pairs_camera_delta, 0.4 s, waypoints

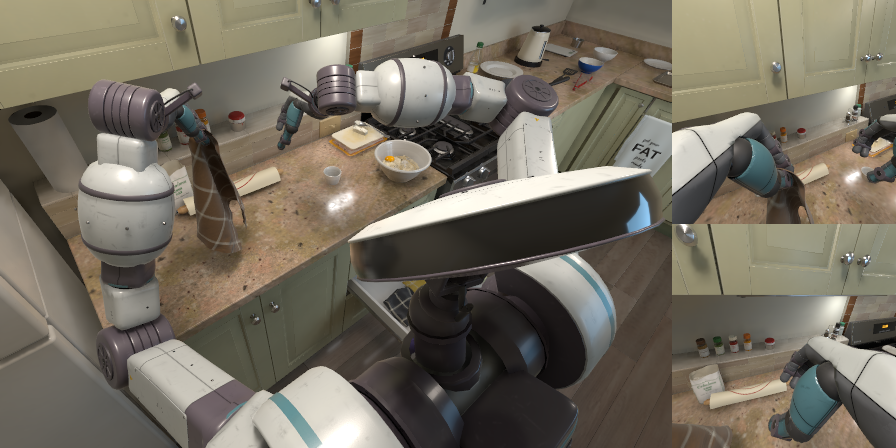R -141 -239 937, -52 59 62, -7 -75 65, 56, tips 21 20 153, 30 96 155, 6 96 155. L -305 -200 797, 26 34 91, 50 76 -42, 0, tips 21 -48 154, 31 -62 155, 9 -60 154. Base. Camera 1796, 4 -71 -71

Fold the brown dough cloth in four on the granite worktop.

R: position x=+3 y=+10 z=+9 rotation rx=-1.9 ry=-12.4 rz=-0.6 thumb thumb_x=+0 thumb_y=-1 thumb_z=-1 index index_x=+0 index_y=+0 index_z=+0 middle middle_x=+0 middle_y=+0 middle_z=+0 | L: position x=+5 y=-24 z=-21 rotation rx=+0.5 ry=-3.3 rz=+3.2 thumb thumb_x=+5 thumb_y=-37 thumb_z=-17 index index_x=-3 index_y=+25 index_z=-12 middle middle_x=-2 middle_y=+11 middle_z=-6 | base forward=+0 left=-1 turn_left=+0.0
